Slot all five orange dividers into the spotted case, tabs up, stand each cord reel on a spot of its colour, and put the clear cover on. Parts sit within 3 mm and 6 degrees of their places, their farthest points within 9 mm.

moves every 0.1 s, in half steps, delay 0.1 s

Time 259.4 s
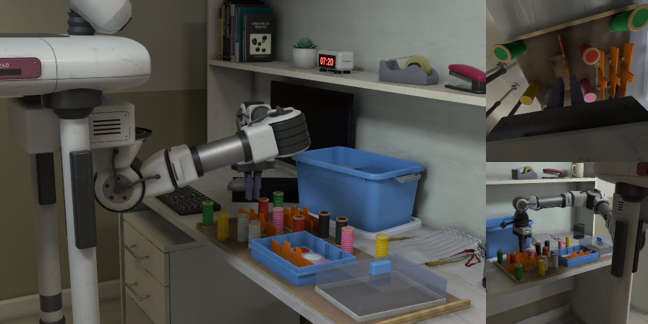C512 R508620683500600499588500548013e524559595

hold
R500500500
hold
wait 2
R500510500
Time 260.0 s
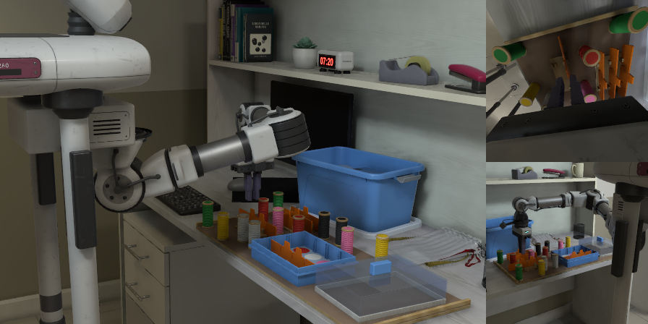C512 R508620683500600500588500548013e524559595

R500520500
R500528500500498500500
R502530501
R502532501
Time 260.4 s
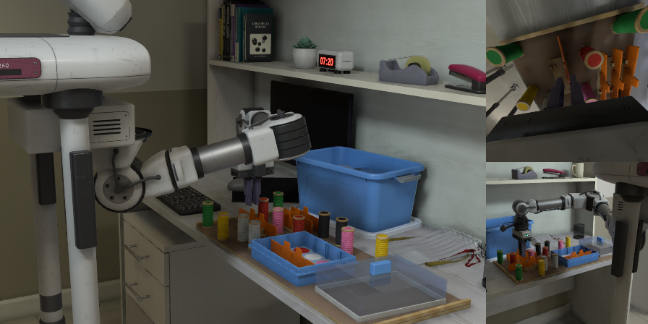C512 R508626683500600500587500549013e525561595

R500530500500500500497
R500522500
R500514500
R500508500
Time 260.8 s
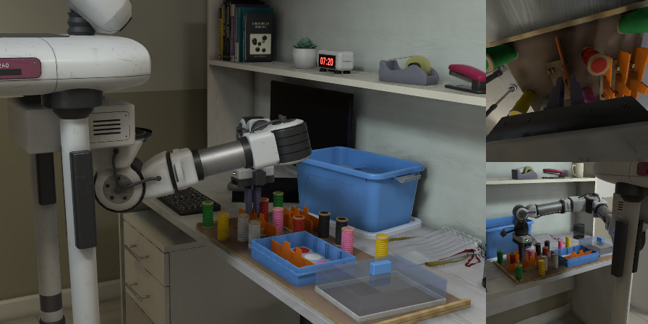C512 R509631684500600500587500549009e525564596

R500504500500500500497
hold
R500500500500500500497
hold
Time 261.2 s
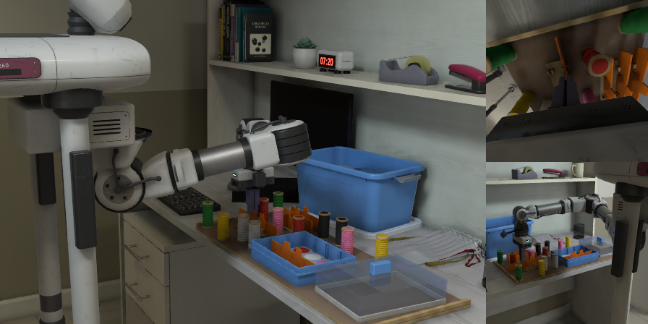C512 R509631684500600500587500549001e525564596

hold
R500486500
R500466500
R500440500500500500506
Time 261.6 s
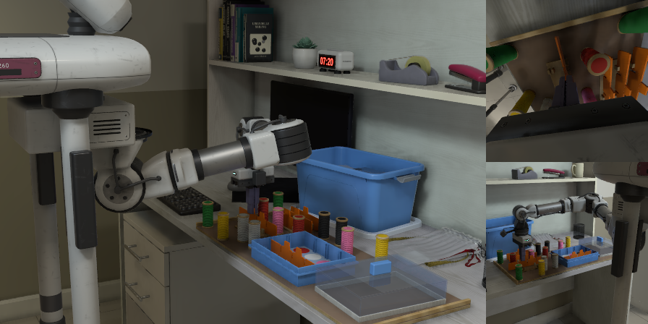C512 R508628684500600500587500549002e525562595

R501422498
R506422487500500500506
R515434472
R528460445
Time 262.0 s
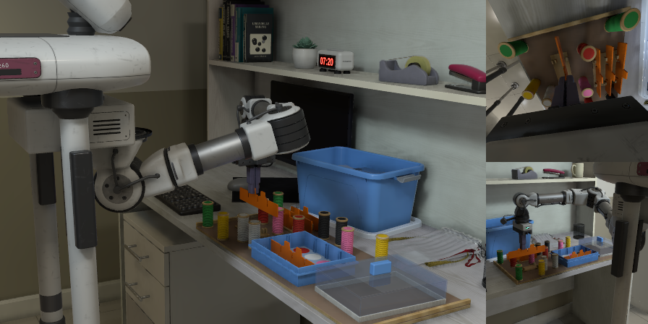C512 R510612681500600500587500549002e524555592

R540482424e507500419
R548496408
R551500400
R550500398
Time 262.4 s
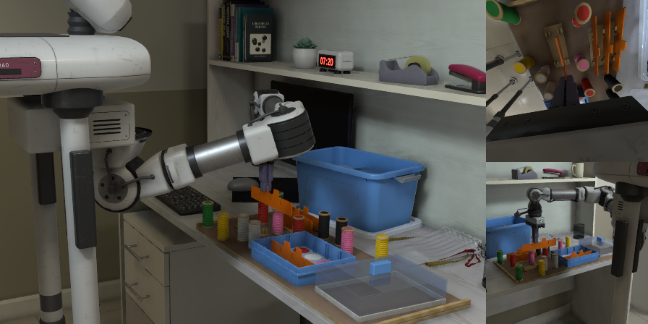C512 R519610662500600500587500549002e524556572

R550500398
R552500399500502500500
R551502400
R550506402
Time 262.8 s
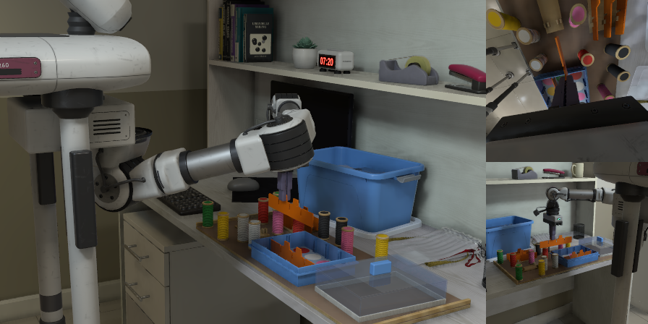C512 R530610640500600501588500548002e520558551

R547514409
R536528428
R523538451
R514534476
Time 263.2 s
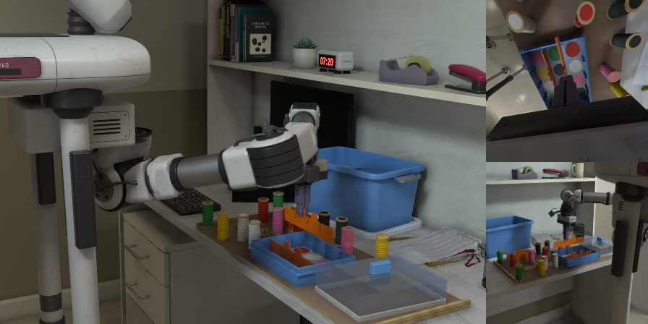C512 R538615625500600501588500548002e516562537

R505524489
R501512498
hold
hold
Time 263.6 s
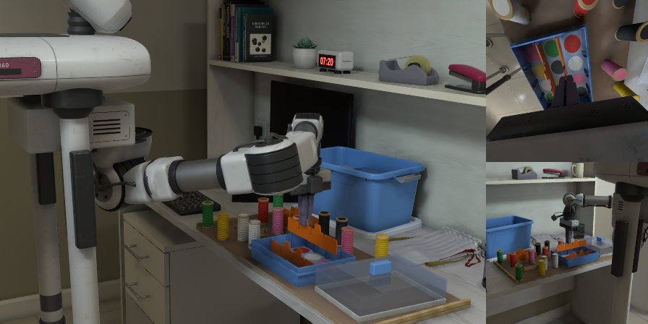C512 R539619624500600500588500548002e516564536

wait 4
R500510500
R500518500
R499522502
R499522502
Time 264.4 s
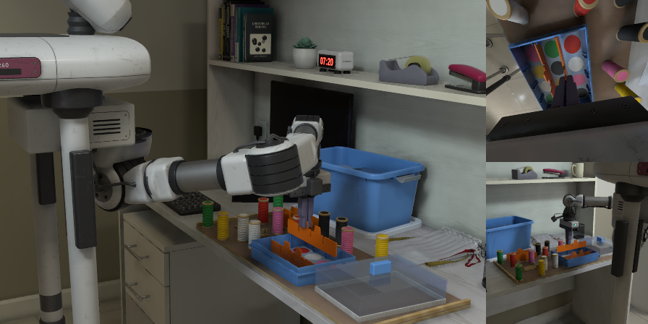C512 R539621624500600501588500548002e516565536

R500524500
R500528500
R499534502
R499538502
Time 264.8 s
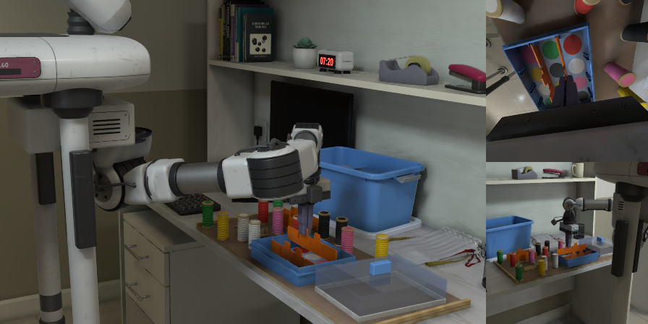C512 R539626624500600500588500548002e516567536

R500534500
R500526500
hold
hold
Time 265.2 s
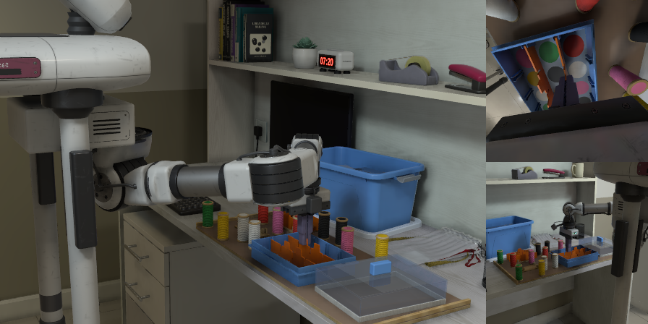C512 R539631624500600500588500548002e517570536

hold
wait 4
R500506500499500502511
hold
hold
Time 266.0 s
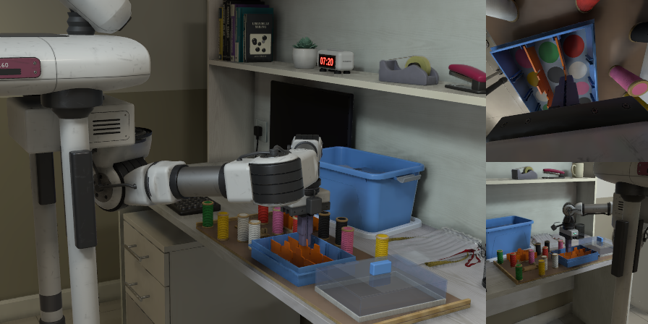C512 R539632624500600500588500548009e517570537

hold
hold
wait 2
R500486500
R499470502
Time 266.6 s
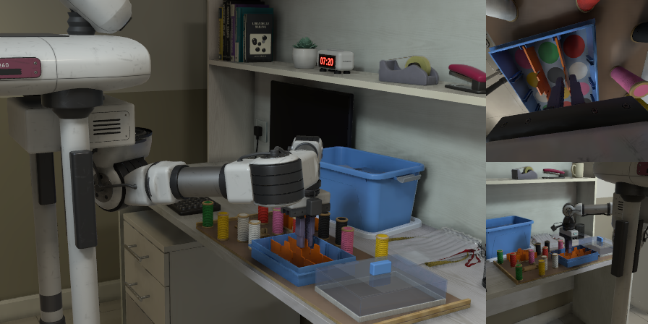C512 R539632624500600500588501548013e517569537

R500452504
R499442513
R496450531
R494466555
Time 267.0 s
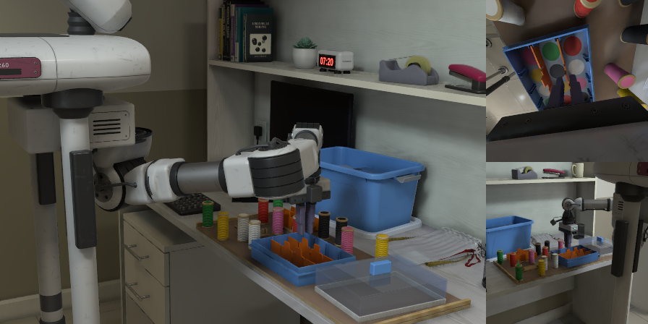C512 R538621626500600500588500548013e517564540

R491484580
R490494597
R489500603
R488502605
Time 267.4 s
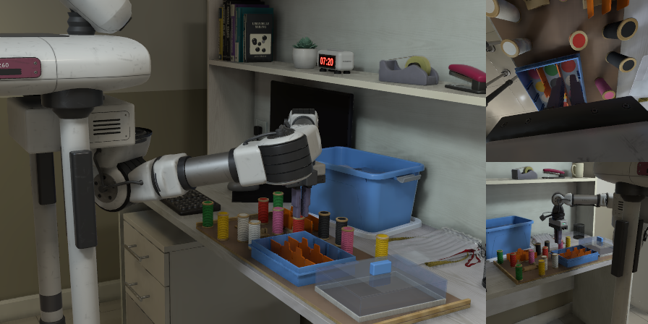C512 R537618643499600499588501548013e524562557

R488502605
R489500603
R488500600
R490502597
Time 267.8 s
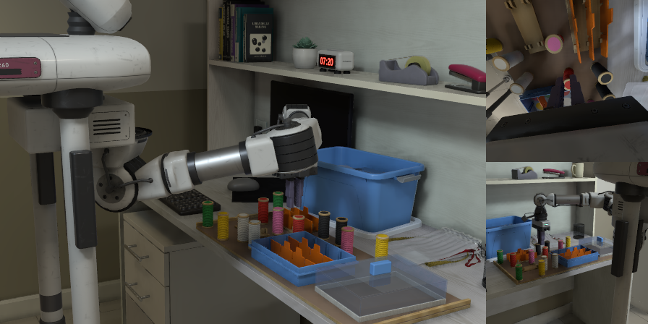C512 R534618666499600499588501548013e527562579

R491504580
R493506561
R496508538
R498510519
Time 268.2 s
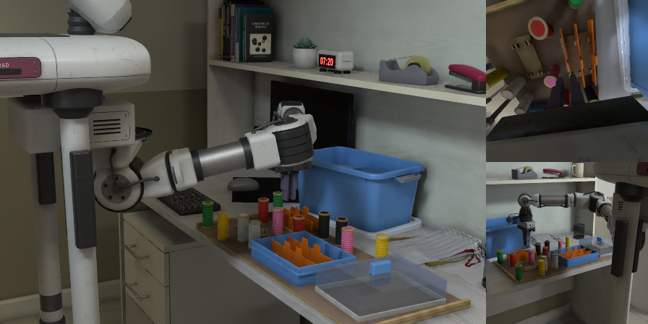C512 R532619681499600499588501548013e526563593

hold
R499502502501500498500
R500500500
hold
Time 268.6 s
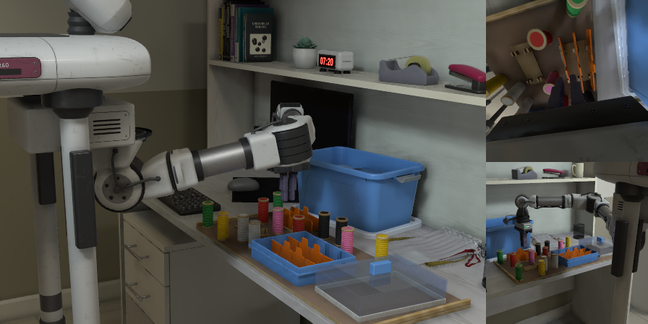C512 R532620683500600500588500548013e526563593

hold
hold
hold
R500516500
R503532499
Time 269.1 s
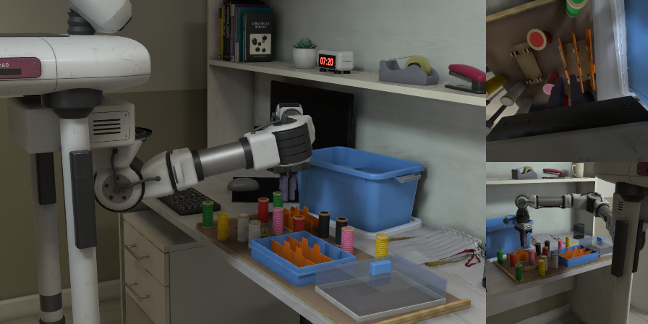C512 R532621683500600500588500548013e526564593

R503542499
R503540499
R500532500
R500522500
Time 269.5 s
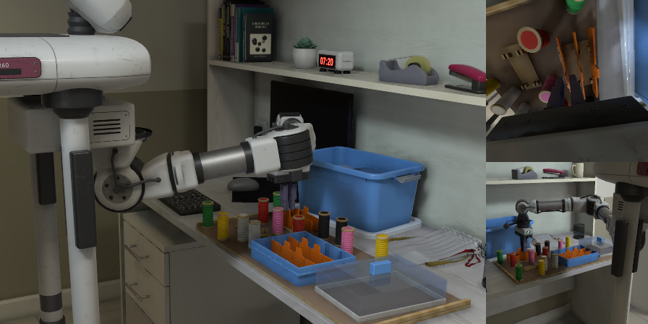C512 R533629682500600500588500548013e527568593

R500512500
R500504500
hold
R500500500500500500497
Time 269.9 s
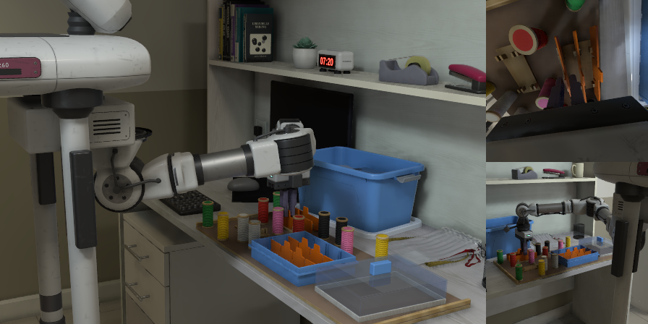C512 R533631683500600500588500548013e527569593

R500500500500500500497
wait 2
R500500500500500500497
hold
R500500500500500500497
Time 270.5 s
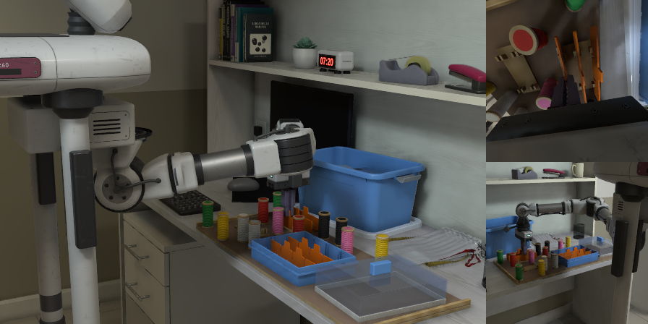C512 R533631683500600500588500548004e527569593

hold
hold
hold
R500484500
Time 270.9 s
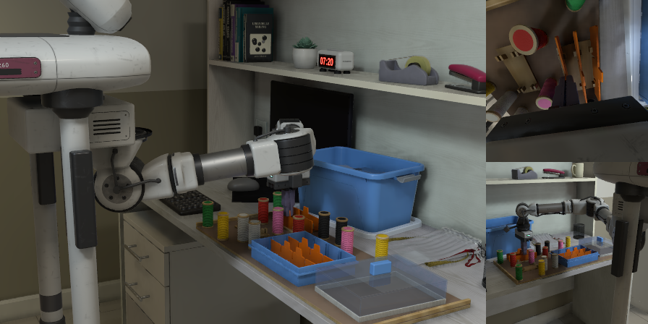C512 R533631683500600500588500548001e527569593

R500464500500500500506
R500438500
R501422498
R500424496500498500500
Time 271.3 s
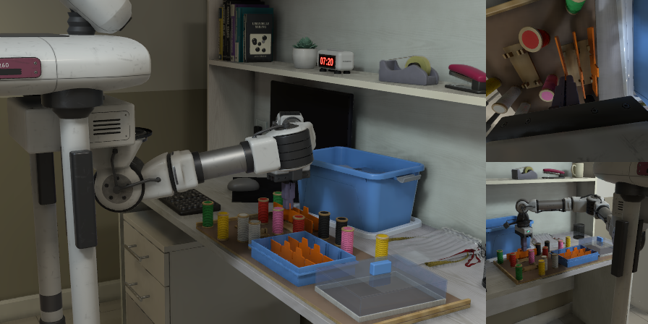C512 R533622683500600500588500548001e526563593

R501436487500492500500
R504460469500482500500
R507484448499470502500e506504450
R507496437499464502500
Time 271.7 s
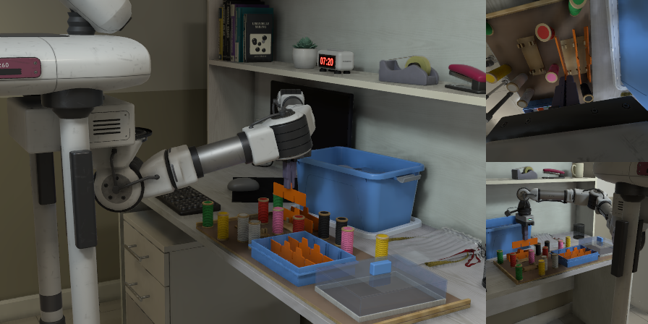C512 R533610678500600500583500556002e526559587

R509500434500462500500
R508500431498460499500
R508500431498460499500
R508500431499462502500
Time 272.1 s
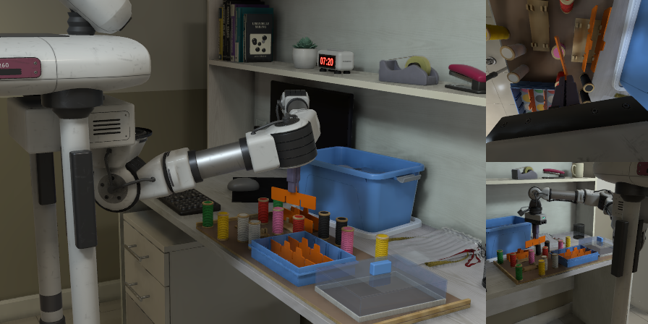C512 R535610663500600500563500578002e526561572

R508500431499462502500
R509500434498460499500
R509500434498460499500
R508500431499462502500
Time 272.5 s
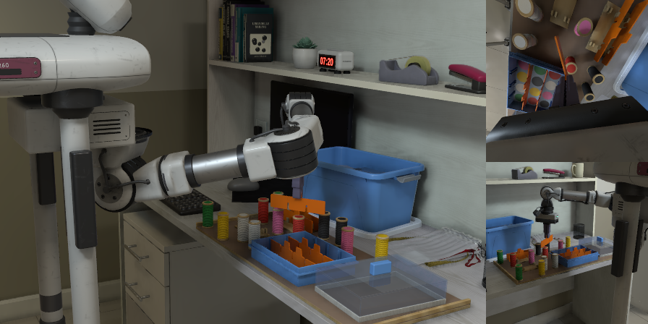C512 R537610649500600500538500593002e524563559

R508500431499462502500
R507502433498460499500
R509500434498460499500
R508500431500462500500
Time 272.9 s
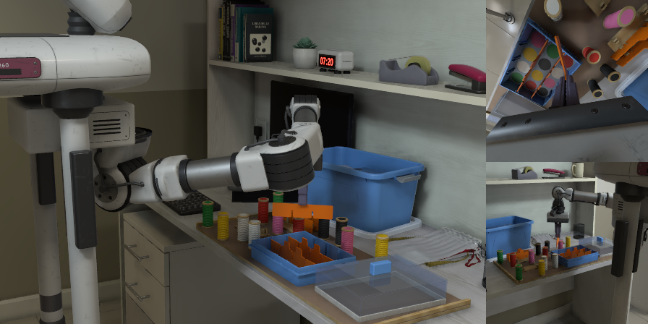C512 R538610634500600500510500600002e521566545

R508500431500462500500e473504441
R508500431498460499500e467488443
R509500434497460501500e467490447
R509506434499462502500
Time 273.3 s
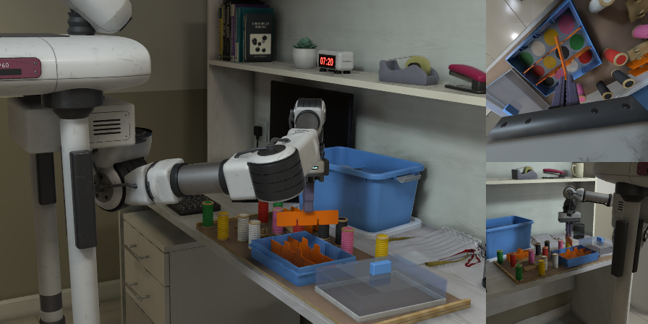C512 R540610619501600500481500598002e514566533

R509514434500462500500
R508528442500466500500
R505538456498474499500
R503534475498484499500
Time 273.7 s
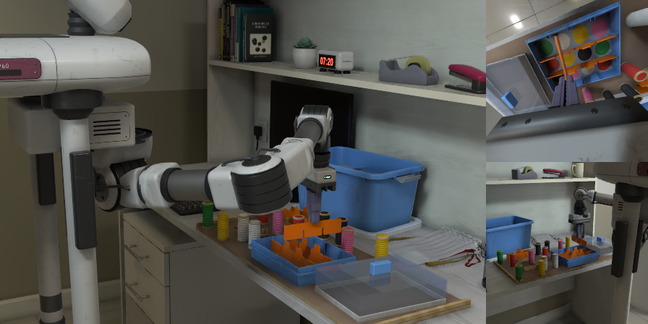C512 R542614606500600500456500590002e508572523

R501524489
hold
R500504500
hold
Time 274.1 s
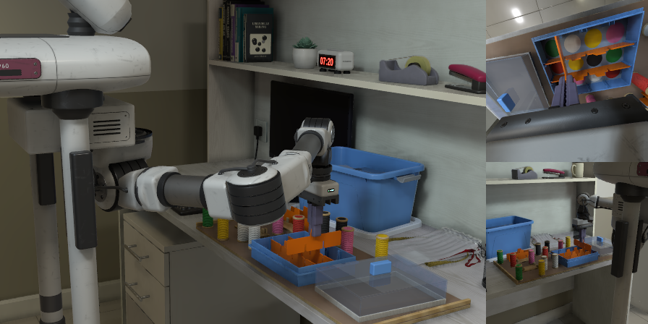C512 R542619604500600500452500588002e508573522

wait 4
R499510502
R499518502
R499522502
R500522500
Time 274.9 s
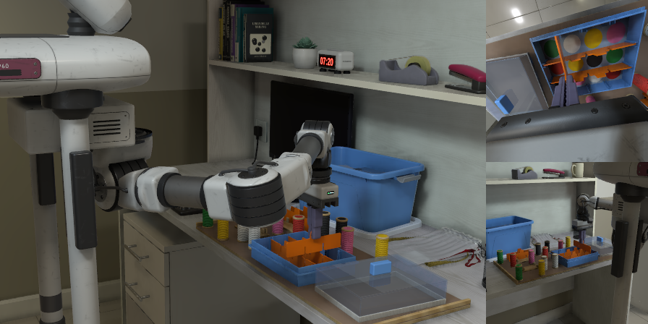C512 R542621604500600500452500588002e508575522

R500524500
R500528500
R500536500
R499540502
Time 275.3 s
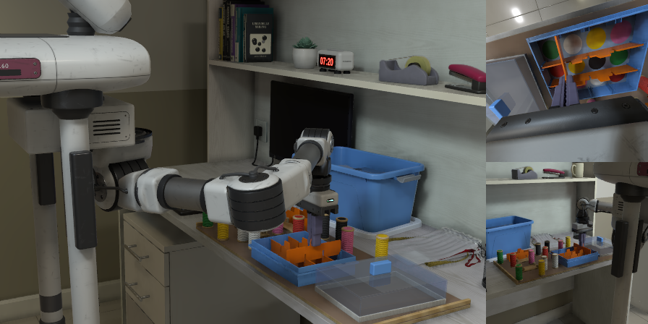C512 R542626604501600499452501588002e508577522

R497534501
R497526501
hold
R499508502
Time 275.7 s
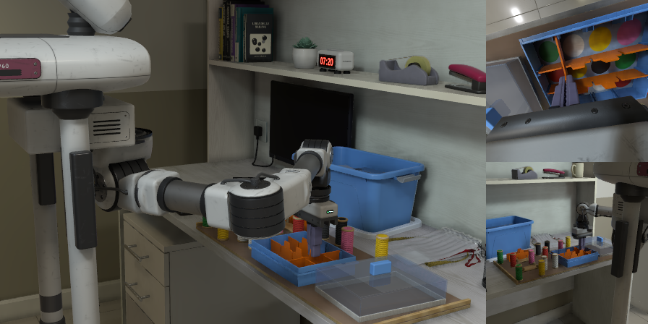C512 R542631604500600499452501588002e508579522

hold
hold
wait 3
R498506499502500501511
hold
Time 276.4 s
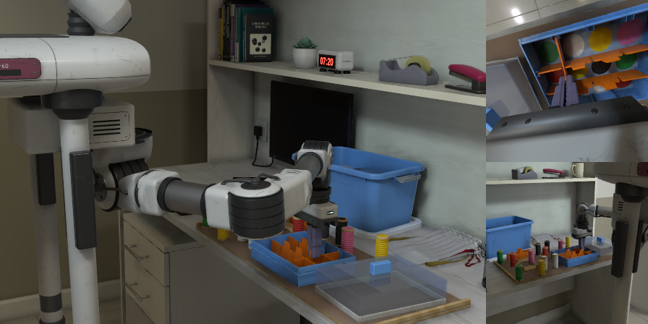C512 R542631604500600499452501588002e508580522

hold
hold
R499506502
hold
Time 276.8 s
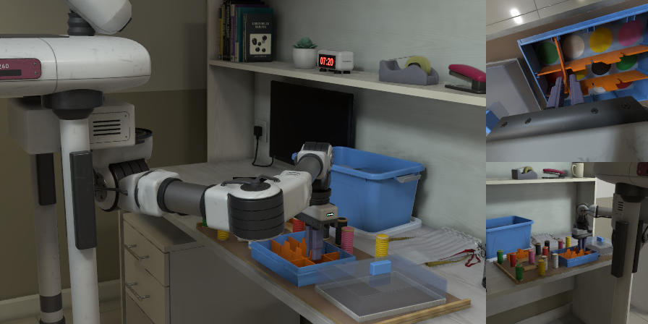C512 R542632605500600500452500588013e508580522

hold
hold
R500484500
R500466500
R500446500
